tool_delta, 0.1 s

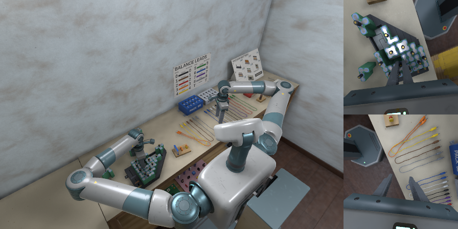R 289 905 958, 0 100 0, -12 0 99, 60. L -230 1007 669, 0 100 0, 37 0 -93, 11. Base. Camera 1093, -3 66 75, 100 5 0

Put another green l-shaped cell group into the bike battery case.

R500500500500500500500 L500500501500500500510 B500500500
